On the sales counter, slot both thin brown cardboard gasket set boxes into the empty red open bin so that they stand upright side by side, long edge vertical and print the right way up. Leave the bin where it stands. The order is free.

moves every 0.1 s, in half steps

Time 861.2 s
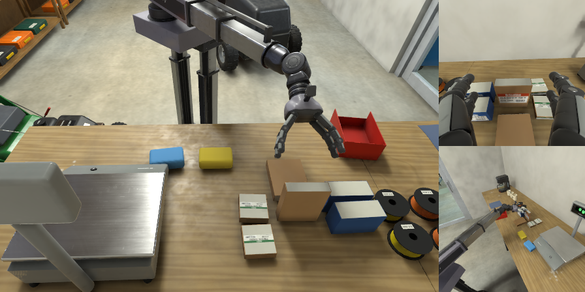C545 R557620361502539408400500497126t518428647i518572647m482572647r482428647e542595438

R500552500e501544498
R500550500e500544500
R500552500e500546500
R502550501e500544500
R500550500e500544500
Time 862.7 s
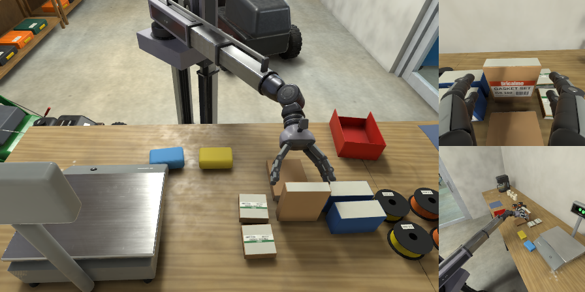C545 R557640354502537407400500497126t518428647i518572647m482572647r482428647e542617434

R497498450
R499500458
R502500473
R500500484
hold
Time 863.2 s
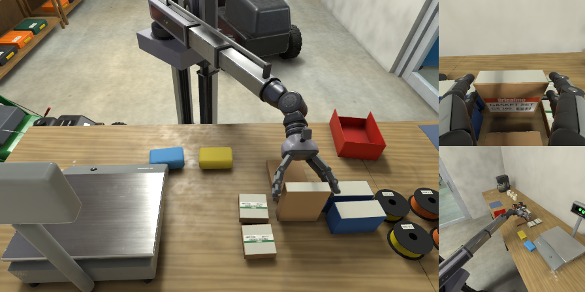C545 R557640346502537407400500497126t518428647i518572647m482572647r482428647e542617424

hold
R500500500
hold
Rt500503500i500497500m500497500r500503500
Rt500509500i500492500m500492500r500508500
Rt500512500i500488500m500488500r500512500
Rt500502501i500496501m500496501r500504501
Rt500497500i500500499m500500499r500500499
Rt500497500i500497500m500497500r500503500
Rt500504501i500490501m500490501r500510501
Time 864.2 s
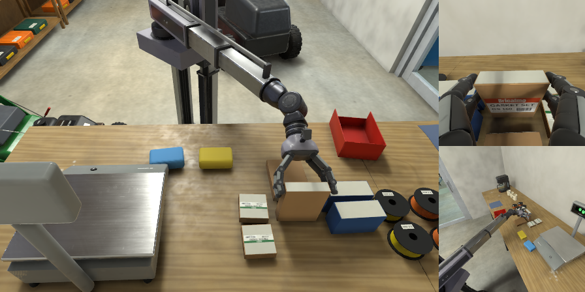C545 R557640346502537407400500497113t518434647i518563647m482562647r482437647e542617424

Rt500502499i500499500m500499500r500501500
Rt500505499i500501500m500501500r500499500
Rt500502500i500496501m500496501r500506501
Rt500505501i500490501m500490501r500511501
Ri500489501m500489501
Rr500509501
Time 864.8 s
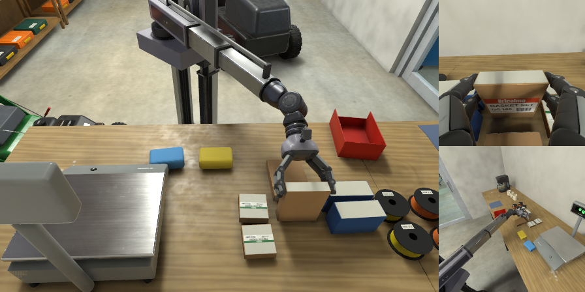C545 R557640346502537407400500497106t518438647i518560647m482560647r482439647e542617424

Ri500492501m500492501
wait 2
Rt500502501i500496501m500496501r500505501
Rt500500501i500499500m500499500r500500501
Rt500499500i500501500m500501500r500499500
Rt500499500i500501500m500501500r500499500
Rt500498500i500502500m500502500r500498500
Rt500497500i500503500m500503500r500497500
Rt500492499i500509500m500509500r500492500
Ri500509500m500509500r500493500
Rt500496500r500495500
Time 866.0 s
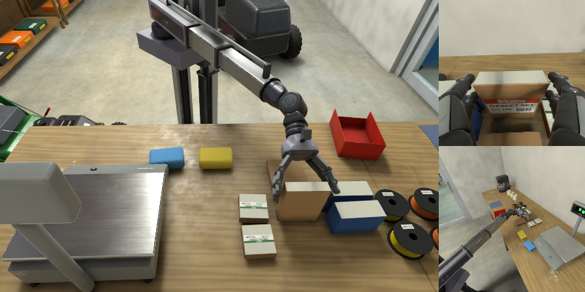C545 R557640346502537407400500497126t518428646i518571647m482571647r482429646e542617424

hold
hold
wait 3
R500496500
R500486500e500486500
R500470500e500472500
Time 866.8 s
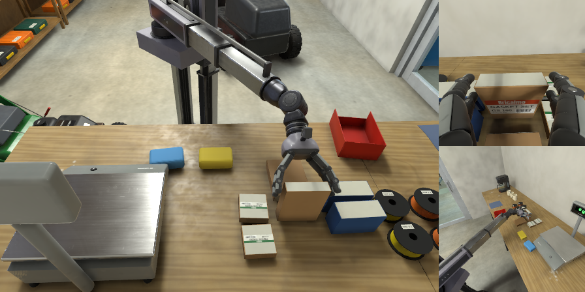C545 R557638346502537407400500497126t518428647i518572647m482572647r482428647e542616424

R500456500e500460500
R500446500e501454503
R500440500e501454503
R500444500e501456503
R500446500503500499500e500454500
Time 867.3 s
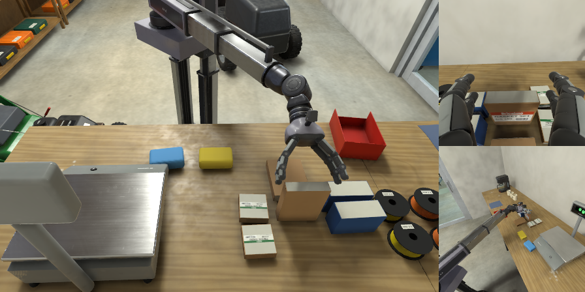C545 R557625346502536407400500497126t518428647i518572647m482572647r482428647e542604424

R500450500e500456500
R500450500e500456500
R500450500e500456500
R500450500e500456500
R500458500e501454498
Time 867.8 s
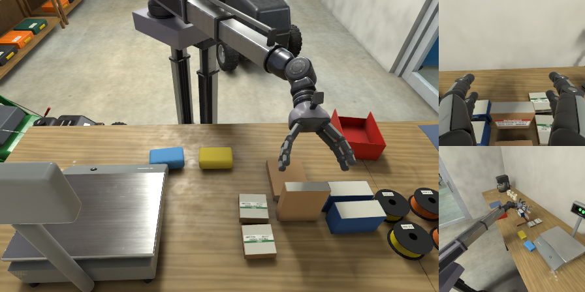C545 R557612346502536407400500497126t518428647i518572647m482572647r482428647e542592424

R500470500e502462497
R500486500
hold
hold
R500486500493498496500
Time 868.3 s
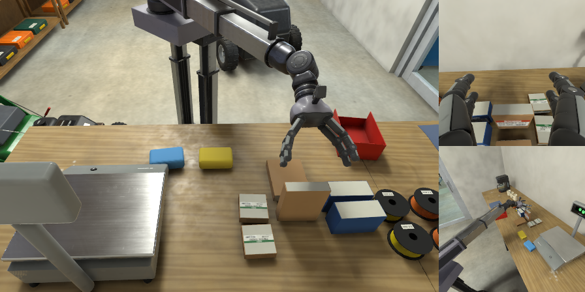C545 R557609346503537407400500497126t518428647i518572647m482572647r482428647e542587424

R500466500483496493500
R498438499470492487500
R497416498459486483500
R496414500459480483500
R498424499465476484500
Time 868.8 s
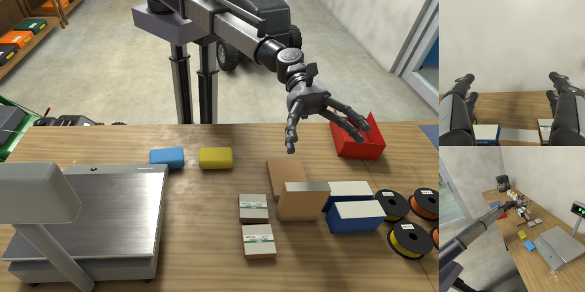C545 R557591346517507402402511484126t518428647i518572647m482572647r482428647e535587427

R498440499472474488500
R498460499482472492500
R497488498495466497500
R497514498506462501500
R495526497511462504500
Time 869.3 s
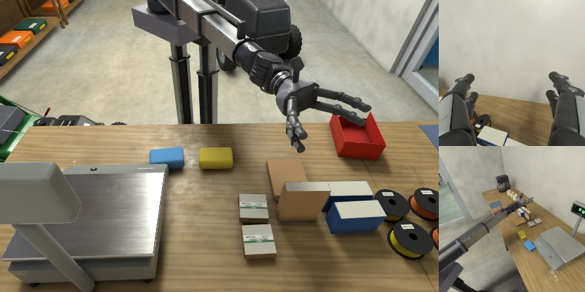C545 R557587345545500411411514456126t518428647i518572647m482572647r482428647e520587424

R497530498515466506500
R499536497517478507500
R501540498518490508500
R501546498522498510500
R498548499522502510500
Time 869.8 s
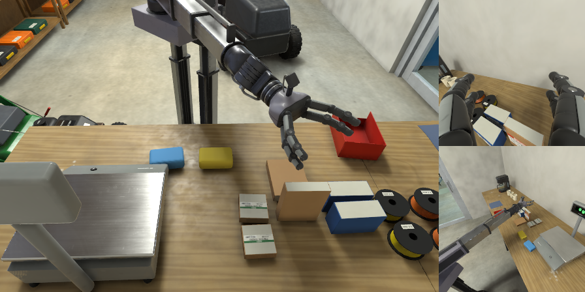C545 R557598345556518419417515446126t518428647i518572647m482572647r482428647e512587418

R501548498523506511500
R501548498522510510500
R503550499522516513500
R501550498521520515500
R503550499522524518500
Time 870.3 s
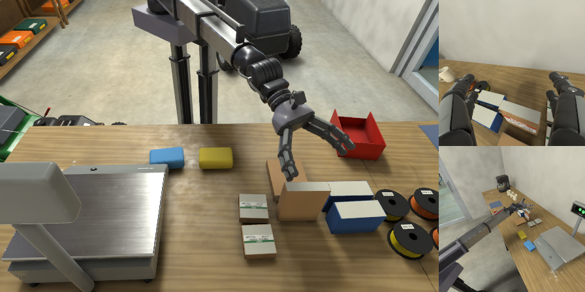C545 R557611345542539418409515460126t518428647i518572647m482572647r482428647e519587418

R503552499524530519500
R503550499523538520500
R505544499521542524500
R504530498514536520500
R503518499511528513500
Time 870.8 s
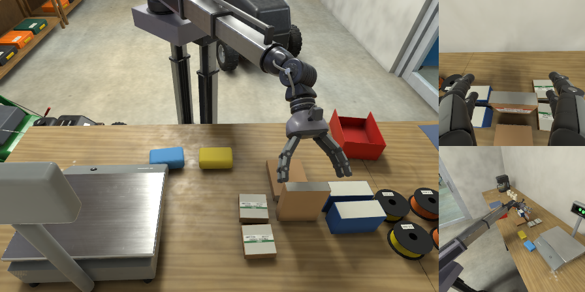C545 R557622344508557418400502492126t518428647i518572647m482572647r482428647e538587416

R500508500505516507500
R502502501502506504500
hold
hold
R501512498507500500500
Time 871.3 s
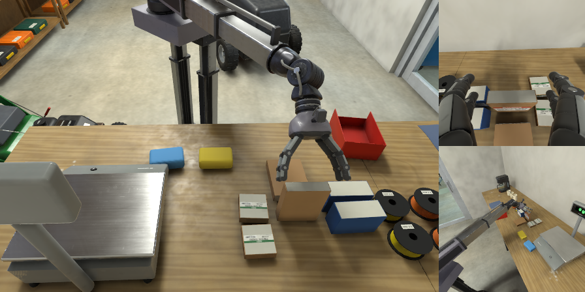C545 R557623345502559419400500497126t518428647i518572647m482572647r482428647e542587416

R501524498516500500500
R499538497525500501500
R498544499531500499500
R501546498535500500500
R501544498534500501500
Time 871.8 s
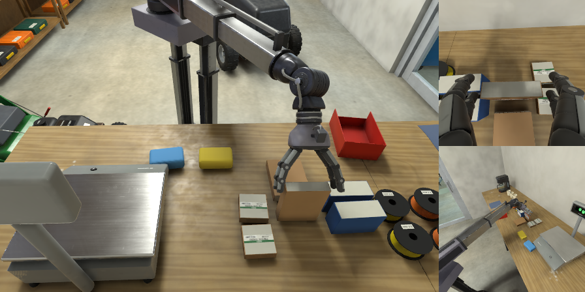C545 R557634345502577436400500497126t518428647i518572647m482572647r482428647e543587407

R499538497530498501500
R498530499525500501500
R498520499518500501500
R501512498512500500500
hold
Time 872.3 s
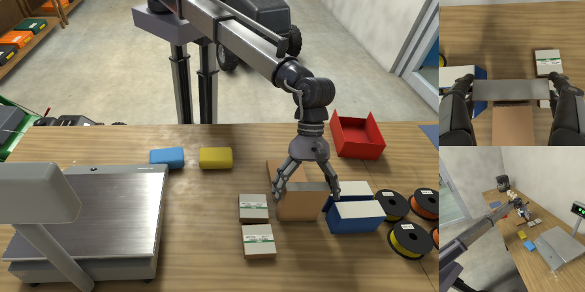C545 R557640345502587450400500497126t518428647i518572647m482572647r482428647e544587397

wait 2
Rt500505500i500495500m500495500r500506500
Rt500511500i500489500m500489500r500511500
Rt500511500i500489500m500489500r500511500
Rt500501500i500497501m500497501r500503501
Rt500502501i500494502m500494502r500507502
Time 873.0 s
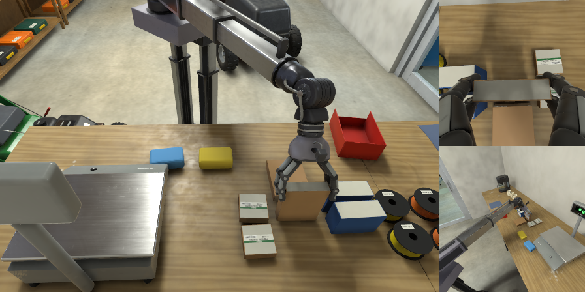C545 R557640345502587450400500497107t518438647i518561647m482562647r482438647e544587397

Rt500502501
Rt500504501i500493501m500493501r500508501
Rm500493501
Rt500503500
Ri500496500
hold
R500496500
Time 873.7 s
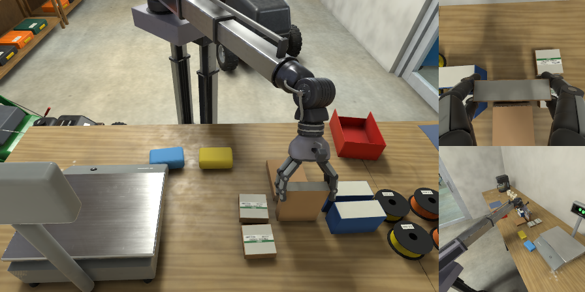C545 R557640345502587450400500497104t518439647i518559648m482561648r482439648e544587397

R500484500e499484502
R500466500e499468502
R499450502e500456504
R499440502m500493501r500507501e499452509
R500442500e500454507
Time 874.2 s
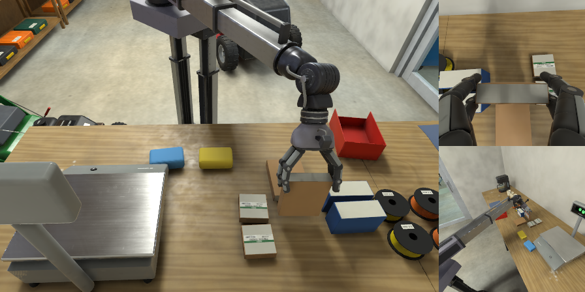C545 R557630345502586449400500497100t518440648i518556648m482561648r482439648e543578398

R500446500e501456503
R500446500e501454503
R500448500e500456500
R500458500e501454494
R500476500e501472494
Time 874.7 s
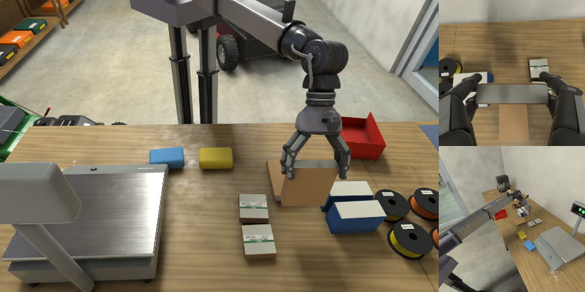C545 R557618345502587450400500497099t518441648i518556648m482561648r482439648e543566398

hold
hold
hold
hold
R499498509
R501498519498500499500
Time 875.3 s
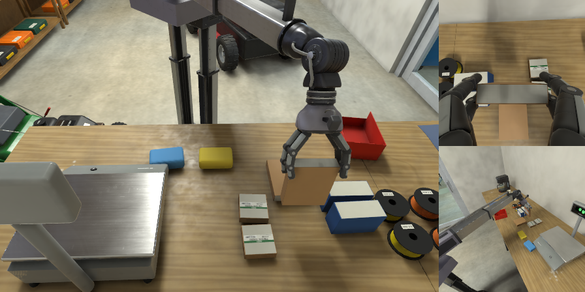C545 R557618345502587450400500497099t518441648i518556648m482561648r482439648e543565398

R500494535495500497500
R502492552493500496500
R507490571493502496500
R513488584490502497500
R528488591490500494500
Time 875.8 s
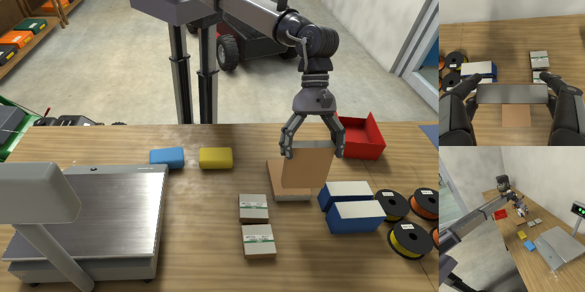C545 R558616360504583445400503498099t518441648i518556648m482561648r482439648e543565415

R545488598490500494500
R561488594490500494500
R575490586491500495500
R589494578494500494500
R595498567
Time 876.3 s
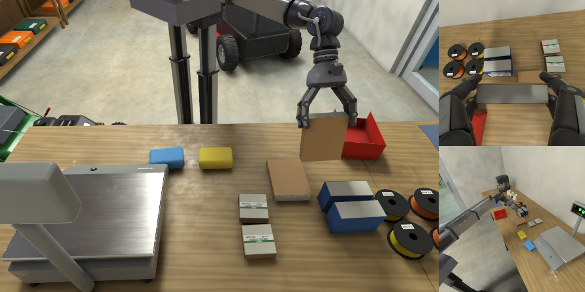C545 R575613384508578438400508497099t518441648i518556648m482561648r482439648e555565441

R604500561
R603502553502502501500
R606504553503504502500
R604504552504506505500
R600506551505508507500
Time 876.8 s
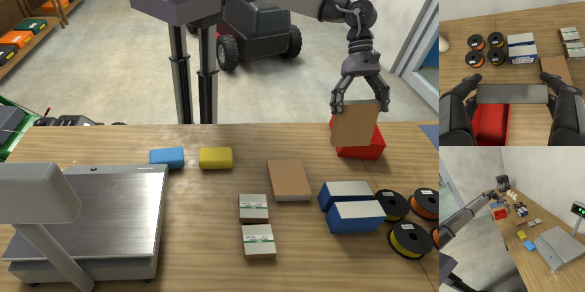C545 R603613399505579439400507500099t518441648i518556648m482561648r482439648e581565454

R592508553507510508500
R577506550507508508500
R558504543505508507500
R536502530504506505500
R523504520502504504500
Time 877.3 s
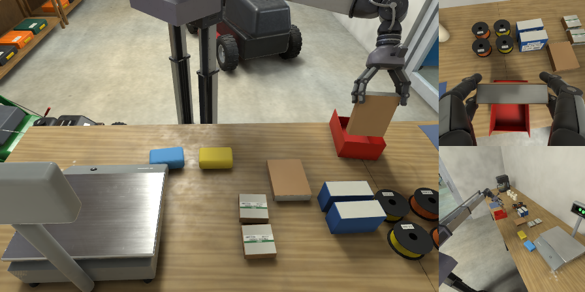C545 R621615411495582443400500508099t518441648i518556648m482561648r482439648e604565462

R509502508
hold
hold
R499506502505500499500
R499514502510500499500
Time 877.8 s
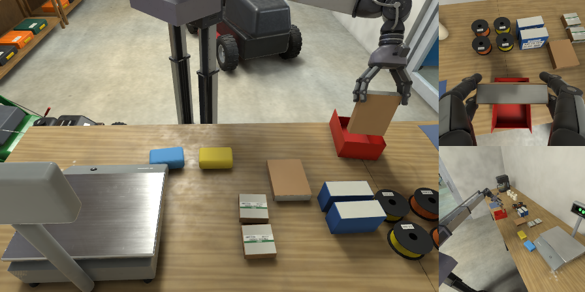C545 R622616412494583444400499509099t518441648i518556648m482561648r482439648e606565462

R499518502517500498500
R501520503520500498500
R500516500517500498500
R499512502512500500500
hold
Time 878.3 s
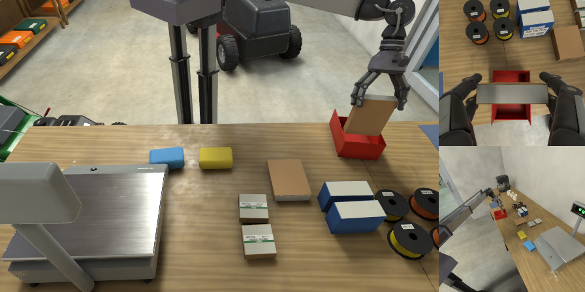C545 R622620413495590457400499509099t518441648i518556648m482561648r482439648e605565456

hold
hold
R500506500e500506500
R500518500e500520500
R500536500e500534500
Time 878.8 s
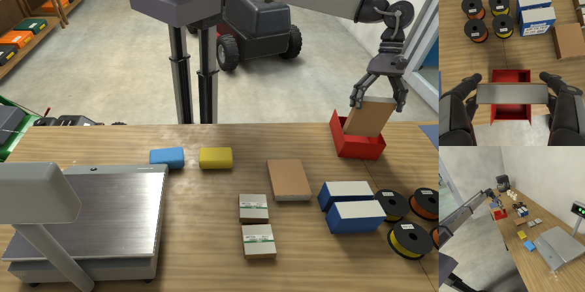C545 R622622413495590457400499509099t518441648i518556648m482561648r482439648e605566456

R502550501e499544497
R500556500e500546496
R500556500e499546495
R500550500e500544500
R500538500e501542505
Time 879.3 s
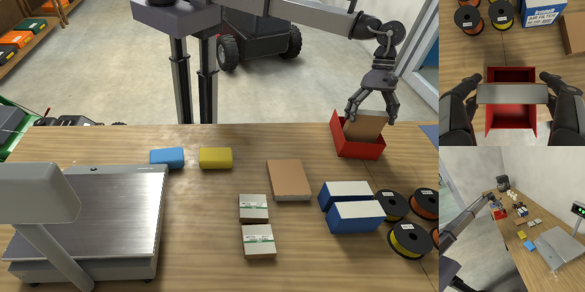C545 R622635413495590458400499509099t518441648i518556648m482561648r482439648e605578455

R500520500e500522504
hold
hold
hold
hold
Rm500494500r500506501
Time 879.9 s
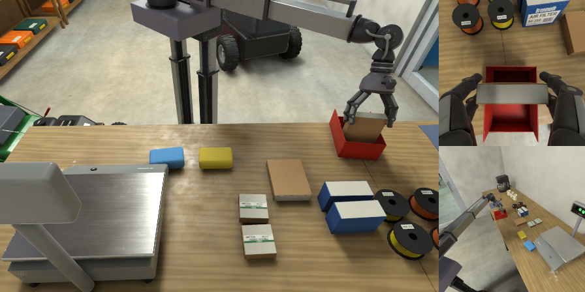C545 R622637413495590457400499509099t518441648i518556648m482561648r482439648e605581456

Rt500498500i500503500m500498500r500502501
Rt500492500i500510500m500505500r500495500
Rt500489499i500515498m500509499r500490499
Rt500491499i500512498m500509499r500490499
Rr500494499
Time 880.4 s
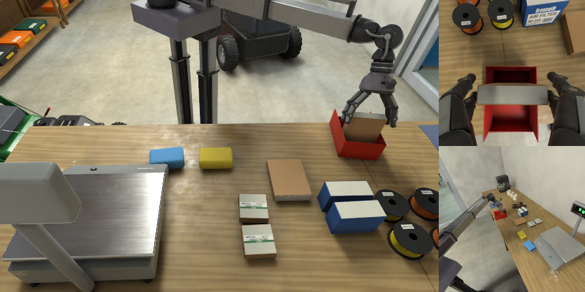C545 R622637413495590457400499509125t518429647i518570647m482570647r482429647e605581456

hold
hold
hold
hold
hold
